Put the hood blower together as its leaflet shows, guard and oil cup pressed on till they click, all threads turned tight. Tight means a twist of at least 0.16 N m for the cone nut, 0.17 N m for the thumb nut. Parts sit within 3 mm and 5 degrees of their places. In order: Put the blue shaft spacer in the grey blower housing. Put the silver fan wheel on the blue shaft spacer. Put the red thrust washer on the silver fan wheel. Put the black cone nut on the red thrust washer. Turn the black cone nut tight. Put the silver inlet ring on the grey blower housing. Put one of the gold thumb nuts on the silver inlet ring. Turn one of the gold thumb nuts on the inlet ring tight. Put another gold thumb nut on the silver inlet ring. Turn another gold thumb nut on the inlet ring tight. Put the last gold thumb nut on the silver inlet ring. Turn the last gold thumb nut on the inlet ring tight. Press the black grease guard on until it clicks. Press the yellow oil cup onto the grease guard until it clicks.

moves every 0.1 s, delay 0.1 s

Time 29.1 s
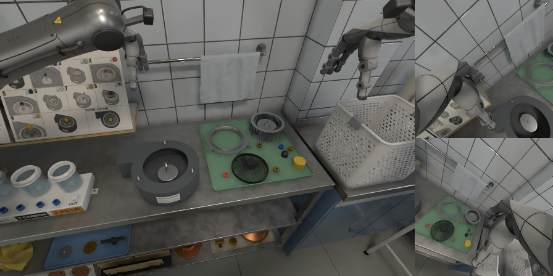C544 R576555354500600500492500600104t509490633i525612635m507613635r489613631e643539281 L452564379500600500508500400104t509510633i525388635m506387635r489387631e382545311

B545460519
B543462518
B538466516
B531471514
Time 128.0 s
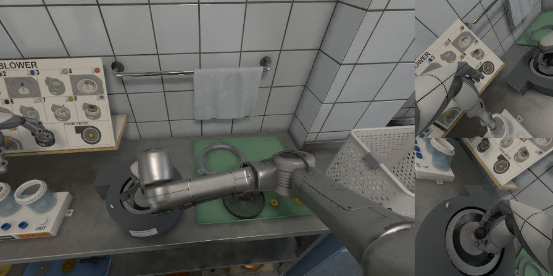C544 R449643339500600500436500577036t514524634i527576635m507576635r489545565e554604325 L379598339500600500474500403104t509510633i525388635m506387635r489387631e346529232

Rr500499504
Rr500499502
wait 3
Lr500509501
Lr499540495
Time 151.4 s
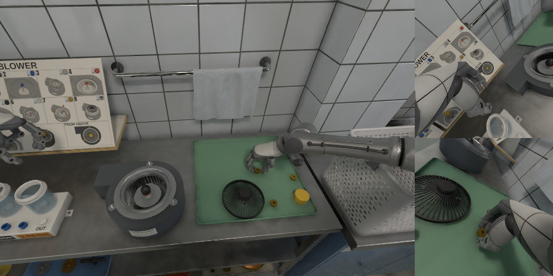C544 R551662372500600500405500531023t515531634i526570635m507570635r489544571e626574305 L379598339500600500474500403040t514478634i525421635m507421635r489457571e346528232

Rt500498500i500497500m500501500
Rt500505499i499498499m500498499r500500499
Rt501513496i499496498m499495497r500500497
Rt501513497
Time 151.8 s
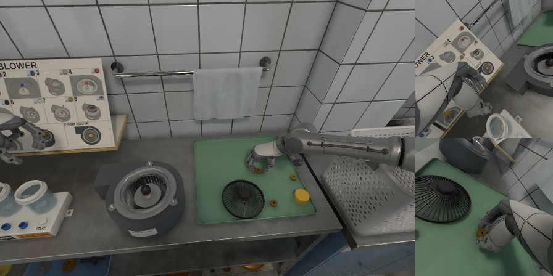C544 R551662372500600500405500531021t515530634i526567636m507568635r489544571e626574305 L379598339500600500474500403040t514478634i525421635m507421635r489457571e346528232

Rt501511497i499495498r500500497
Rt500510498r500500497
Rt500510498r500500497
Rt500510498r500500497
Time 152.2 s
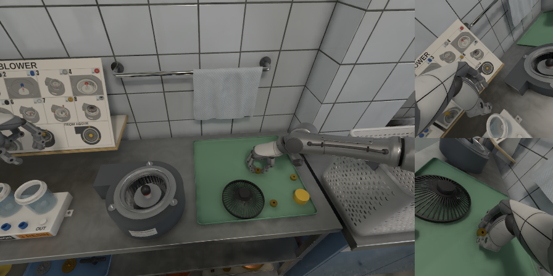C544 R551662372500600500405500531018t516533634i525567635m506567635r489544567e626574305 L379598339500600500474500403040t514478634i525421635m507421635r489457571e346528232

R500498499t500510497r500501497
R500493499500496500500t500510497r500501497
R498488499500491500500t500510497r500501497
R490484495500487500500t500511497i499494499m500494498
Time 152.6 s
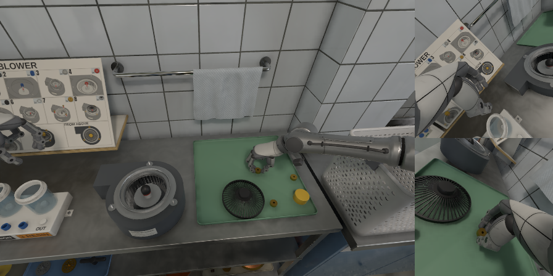C544 R551661372500600500404500529018t516533634i525567635m506567635r489544563e626573305 L379598339500600500474500403040t514478634i525421635m507421635r489457571e346528232

R480482491500485500500t500513496r500501498e490492513
R468482486499483500500t500514496i499493498m500493498
R459484483499483500500t500515495i499492497r500502499
R455485482500483500500t500515495m500492497
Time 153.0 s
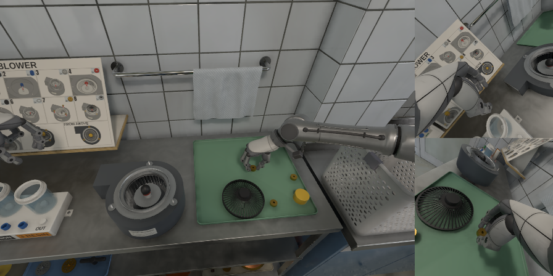C544 R542654368500600500400500507017t516533634i525567635m506567635r489546561e623570310 L379598339500600500474500403040t514478634i525421635m507421635r489457571e346528232

R455485481500483500500t500515496
R455485481500484501500t499512497i499494499m500494498
R455486480499484501500t499513496i499493498m500493497e470500522
R455486481499483500500t499513496
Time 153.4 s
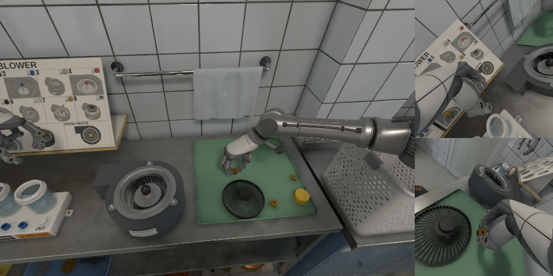C544 R522647361500600500402500482017t516533634i526567635m506567635r489547560e613571318 L380598339500600500474500403040t514478634i525421635m507421635r489457571e346528232

R455485482500483500500t499514496
R455485481500483500500t499515495
R456486481500484500500t499515495
R456485481500484501500t499515495e458498518
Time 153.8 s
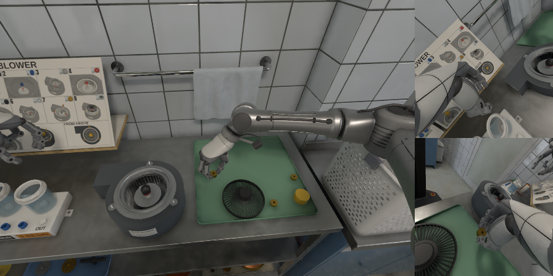C544 R502641353501600500410500457017t516533634i526567635m507566635r489547560e599571327 L380598339500600500474500403040t514478634i525421635m507421635r489457571e346528232

R456485481500484501500t499515496e455496517
R456486481500483500500t499515496
R456487481500483500500t499515496
R455488481500484501500t499515495
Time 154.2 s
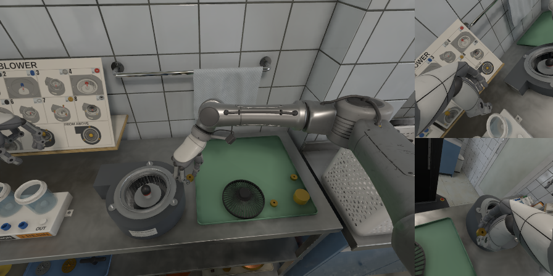C544 R485637346500600500421500438017t516533634i526567635m507566635r489547560e580570335 L380598339500600500474500403040t514478634i525421635m507421635r489457571e346528232

R455491480500484501500t499515495
R455494480500483500500t499515495e443498503
R455495480500483500500t499515495e440497500
R455497480500484500500t499514496e440500495
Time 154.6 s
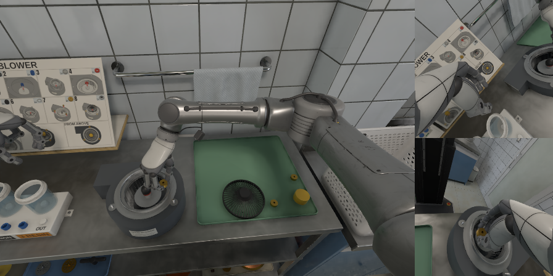C544 R462632337500600499442500418017t516534634i526567635m507567635r489547560e557570338 L380598339500600500474500403040t514478634i525421635m507421635r489457571e346528232

R454498480500484501500t499514496e438500491
R455498481501484501500t499514496
R458499481501484501500t499515495
R464500484501483500500t499515495e441495478
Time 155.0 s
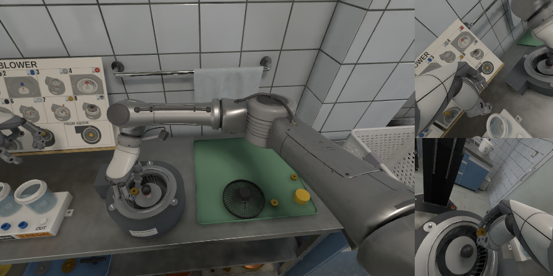C544 R441631329500600499465499407017t516533634i526567635m507566635r489547560e531569334 L380598339500600500474500403040t514478634i525421635m507421635r489457571e347528232

R471500487501484500500t499515495e445485478
R480501490501487501500t498514496e457486481
R488502493501490501500t498514496e468489484
R496500496500494500500t498514496
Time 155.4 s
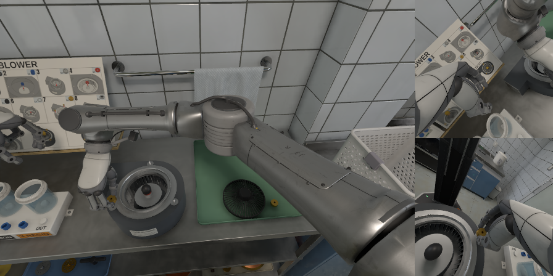C544 R428632324500600499487499401017t516534634i526567635m507567635r489547560e509565326 L380598339500600500474500403040t514478634i525421635m507421635r489457571e347528232

R500499498500498500500t498515495
Rt498515495
Rt498515495
Rt498514496
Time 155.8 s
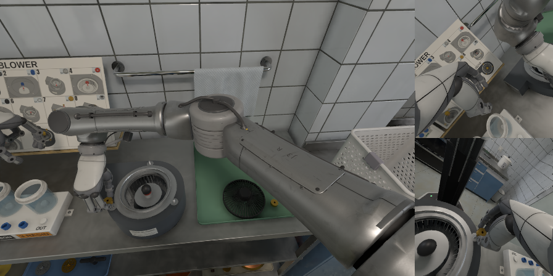C544 R426633323500600499493499400017t516534634i526567635m507567635r489547560e505563324 L380598339500600500474500403040t514478634i525421635m507421635r489457571e347528232

Rt498514496
R502498499t498514496
Rt498515496
Rt498515495
R502499499t498515495
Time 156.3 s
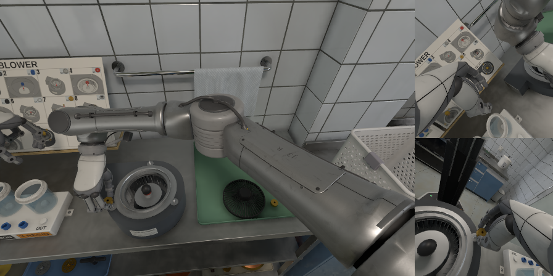C544 R426632323500600499493499400017t516533634i526567635m507566635r489547560e505563324 L380598339500600500474500403040t514478634i525421635m507421635r489457571e347528232

Rt498515495
Rt498514496
R502500499t498514496
R502503499t498514496
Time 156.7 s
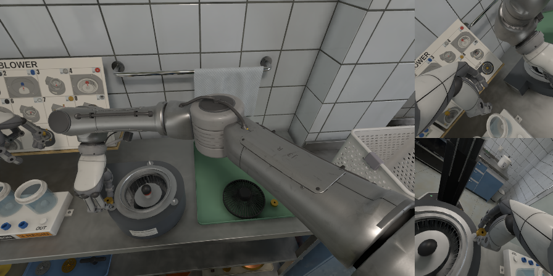C544 R426633323500600499493499400017t516533634i526567635m507566635r489547560e505563324 L380598339500600500474500403040t514478634i525421635m507421635r489457571e347528232

R502505499t498515495
R501506499t497515495
R501506499t497515495
R501505498t497514496
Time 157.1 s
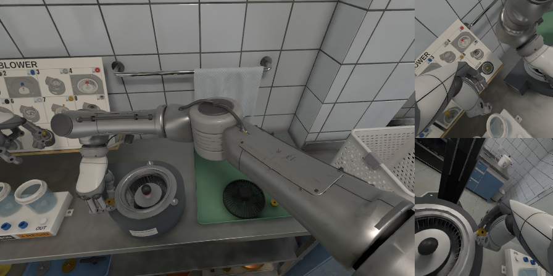C544 R426635323500600499493499400017t516534634i526567635m507567635r489547560e505565323 L380598339500600500474500403040t514478634i525421635m507421635r489457571e347528232

R502505499t497514496
R502505499t497515496
R502504499t497515495
Rt497515495
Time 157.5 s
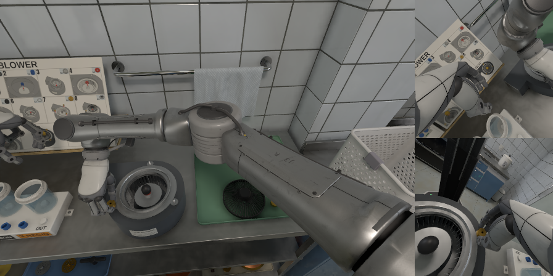C544 R427638323500600499493499400017t516533634i526566635m507566635r489547560e504567323 L380598339500600500474500403040t514478634i525421635m507421635r489457571e347528232

Rt497515495
Rt497515495
Rt497515495
R501500498501511500500t497515495
R501499499501532500500t497515495e533497520
R502499499500546500500t497515496e546492526
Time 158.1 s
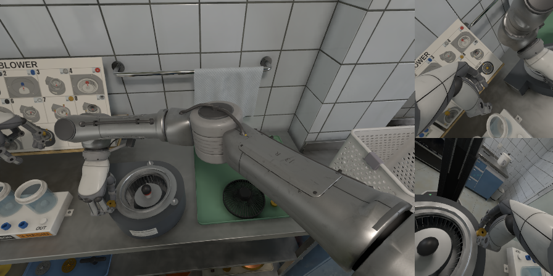C544 R426638323500600499491499400017t516533633i526566635m507566635r489547560e507567324 L380598339500600500474500403040t514478634i525421635m507421635r489457571e347528232

R502499500500550501500t497515496e546484524
R502499499500547501500t497515495
R501499499500540502500t497515495e521468511
R501499499500536502500t497514495e503450503
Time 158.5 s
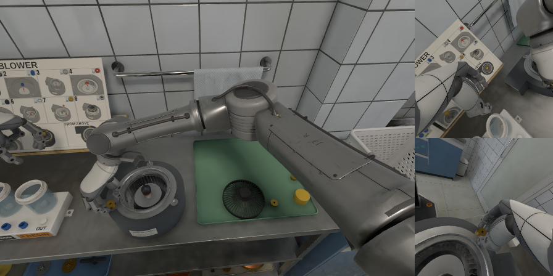C544 R426638323502600501432502427017t516534633i526567635m507567635r489547560e524560334 L380598339500600500474500403040t514478634i525421635m507421635r489457571e346528232

R501499499500530502500t497515496e487441494
R501499501500522501500t497515496e482452489
R502499499499517501500t497515496e495482496
R503500498499515501500t496515495
